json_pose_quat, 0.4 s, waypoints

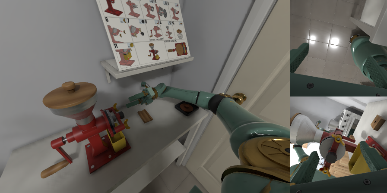R 526 -202 159, 0 100 0, 56 0 -83, 80. L 330 464 182, 0 0 -100, 0 -100 0, 110. Base. Head -34 34. Camera 171 -50 455, 68 -47 -56, -57 -83 0
{"right": {"position": [0.526, -0.202, 0.159], "rotation": [0.675, -0.677, -0.206, -0.207], "gripper": 0.080}, "left": {"position": [0.330, 0.464, 0.182], "rotation": [0.000, -1.000, -0.001, 0.002], "gripper": 0.110}, "base": [0.000, 0.000, 0.000], "head": [-0.601, 0.600]}

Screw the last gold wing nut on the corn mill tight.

{"right": {"position": [0.527, -0.244, 0.159], "rotation": [0.677, -0.675, -0.207, -0.207]}, "left": {"position": [0.330, 0.465, 0.182], "rotation": [0.000, -1.000, 0.000, 0.000]}}
